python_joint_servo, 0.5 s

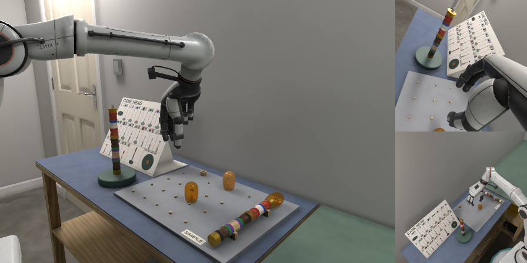R joints 10 19 75 5 103 -123, 623 42 204, -1 0 -100, 21 98 0, 62, tips 22 25 177, 34 108 178, 9 108 178, -14 57 94, -30 55 84. Torso joints 328. Base. Camera 220 -689 429, 54 80 -24, 83 -56 0
arm.servo_j([0.167, 0.337, 1.314, 0.087, 1.802, -2.144])
arm.gripper.move(0.062)
arm.move_thumb(0.022, 0.025, 0.177)
arm.move_index(0.034, 0.108, 0.178)
arm.move_middle(0.009, 0.108, 0.178)
arm.move_ring(-0.014, 0.057, 0.094)
arm.move_little(-0.030, 0.055, 0.084)
torso.move(0.328)
base.move(0.000, 0.000, 0.000)

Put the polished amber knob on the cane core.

arm.servo_j([0.274, 0.462, 1.347, 0.134, 1.702, -2.271])
arm.move_middle(0.009, 0.109, 0.178)
arm.move_little(-0.030, 0.056, 0.085)
